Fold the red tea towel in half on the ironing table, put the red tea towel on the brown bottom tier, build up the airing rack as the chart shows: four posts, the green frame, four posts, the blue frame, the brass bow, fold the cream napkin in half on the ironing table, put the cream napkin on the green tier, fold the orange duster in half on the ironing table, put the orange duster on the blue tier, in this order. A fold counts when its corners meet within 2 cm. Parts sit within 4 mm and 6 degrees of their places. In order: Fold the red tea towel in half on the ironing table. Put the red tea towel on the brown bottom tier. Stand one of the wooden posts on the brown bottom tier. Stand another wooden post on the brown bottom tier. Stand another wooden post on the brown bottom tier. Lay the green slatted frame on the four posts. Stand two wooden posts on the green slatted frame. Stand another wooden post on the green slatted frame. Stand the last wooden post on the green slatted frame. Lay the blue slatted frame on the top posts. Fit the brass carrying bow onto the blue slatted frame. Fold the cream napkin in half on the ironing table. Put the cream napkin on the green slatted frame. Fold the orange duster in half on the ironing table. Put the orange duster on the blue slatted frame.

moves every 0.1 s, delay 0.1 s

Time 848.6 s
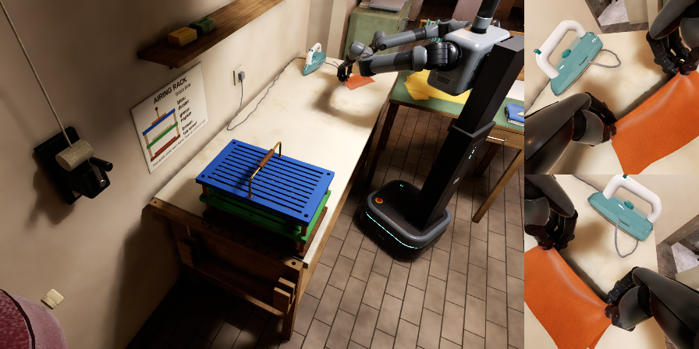C543 R669748757520595476430531564000t517544621i524556624m506554624r487550621e757669721 L636748729521595476552469421000t518445620i526431624m506436624r486438621e632679631

R492505509498500497500 L491506509497499498500
R492504510498500497500 L492504509497500498500
R492503509498500498500 L492503508
R493502507499500499500 L493503507499500499500
R495502505499500499500 L495501505499500499500
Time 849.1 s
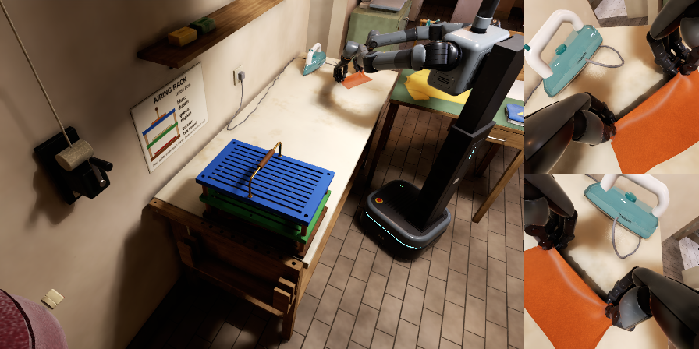C543 R665750762524593472431537563000t517544621i524556624m506554624r487550621e745671716 L632750734524593472551463422000t518445620i526431624m506436624r486438621e639678639

R497501504 L497500503
L499500502500500500500
hold
hold
hold
R500500500
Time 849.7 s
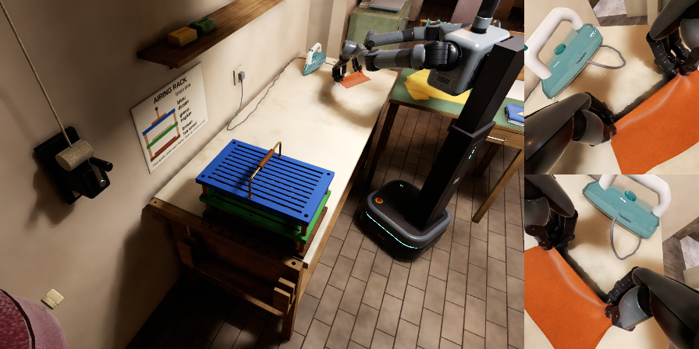C543 R664750763524593471431537562000t517544621i524556624m506554624r487550621e741671714 L631751735525593471551463423000t518445620i526431624m506436624r486438621e640678640

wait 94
R500500501t503515493i499487495m500496498r500502500 L498499500t502489493i499512497m500505498r500499500
Rt501498500i500502499m500508501r499511501 L497499501t500509501i500503499m500496500r499492500
R498500502t500477503i502518500m500518501r498521501 L497499503t499530504i501493500m500487500r499485500
R498500503t500470503i502523500m500523501r498523500 L498500503500499500500t499536504i501488501m500484501r499488500
R497499503t500472502m500518500 L498500503i501487501r499490500
